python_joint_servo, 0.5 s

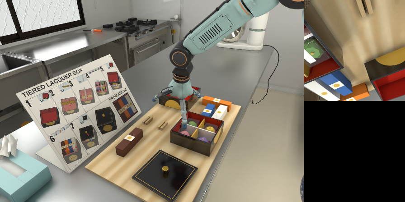R joints 12 22 99 -10 42 60, 489 -148 84, 8 -17 -98, 41 -89 19, 142, tips 0 -109 127, 95 55 129, -96 56 129. Torso joints 193. Base. Camera 317 577 553, 32 -80 -50, -94 -35 -4
arm.servo_j([0.213, 0.392, 1.725, -0.169, 0.740, 1.053])
arm.gripper.move(0.142)
arm.move_thumb(0.000, -0.109, 0.127)
arm.move_index(0.095, 0.055, 0.129)
arm.move_middle(-0.096, 0.056, 0.129)
torso.move(0.193)
base.move(0.000, 0.000, 0.000)

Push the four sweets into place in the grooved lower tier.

arm.servo_j([0.266, 0.400, 1.705, -0.149, 0.743, 0.987])
